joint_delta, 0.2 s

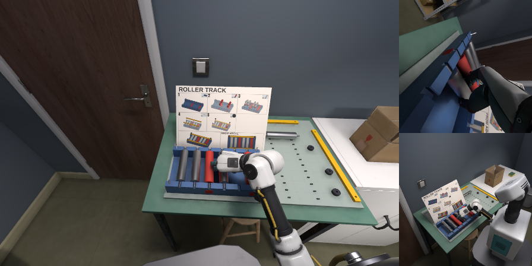R joints -3 15 126 42 -77 -71, 434 -197 64, 53 -9 -84, 25 97 6, 29, tips 14 26 124, 23 69 125, 6 70 125, -10 43 56, -22 42 51. Torso joints 448. Base. Camera 70 -22 654, 69 -14 -71, -20 -98 0

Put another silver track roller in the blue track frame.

R501496498497496498486t500501500i500500501m500500501r500500500l501500500 B500500500
